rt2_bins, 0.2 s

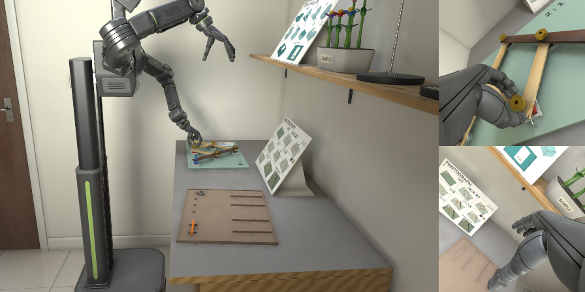R 449 -331 581, 0 0 -100, 100 0 0, 81, tips 13 -10 103, 18 89 104, 3 90 105, -11 90 102, -24 88 86. L 393 260 65, 0 -1 -100, -98 -19 0, 32, tips 12 -17 105, 20 -61 106, 5 -62 105, -8 -34 56, -18 -33 50. Base. Camera 304 -1621 657, 12 95 -30, 99 -11 3

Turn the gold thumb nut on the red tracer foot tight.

0 129 127 128 128 128 128 0 128 128 128 128 128 128 128 128 128 128 128 128 128 128 128 128 127 128 128 128 136 153 128 128 128 128 128 128 128 128 128 128 128 128 128 128 128 128 128 128
